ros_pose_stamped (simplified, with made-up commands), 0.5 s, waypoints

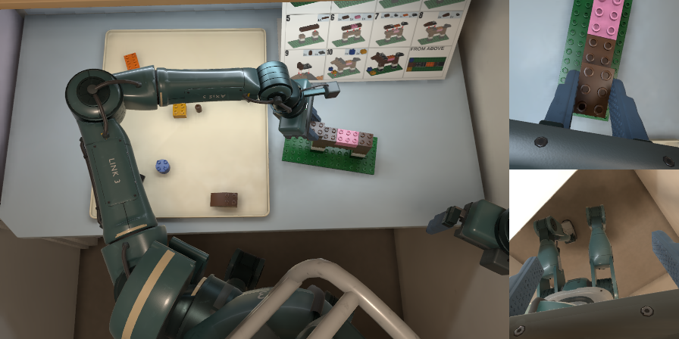R 315 -169 376, 0 0 -100, 0 -100 0, 110. L 480 126 127, 15 -44 -89, -96 -29 -1, 31. Base. Camera 112 84 1028, 24 12 -96, 45 -89 0
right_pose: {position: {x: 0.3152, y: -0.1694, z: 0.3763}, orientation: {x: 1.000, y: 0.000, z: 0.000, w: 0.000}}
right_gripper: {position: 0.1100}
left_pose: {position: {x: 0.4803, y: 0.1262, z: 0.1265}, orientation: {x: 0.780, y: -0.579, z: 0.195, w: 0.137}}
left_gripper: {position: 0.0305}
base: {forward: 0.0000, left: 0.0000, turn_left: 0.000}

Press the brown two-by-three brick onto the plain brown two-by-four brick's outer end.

right_pose: {position: {x: 0.3159, y: -0.1695, z: 0.3759}, orientation: {x: 1.000, y: 0.000, z: 0.000, w: 0.000}}
left_pose: {position: {x: 0.4787, y: 0.1273, z: 0.1119}, orientation: {x: 0.782, y: -0.581, z: 0.181, w: 0.134}}
left_gripper: {position: 0.0195}
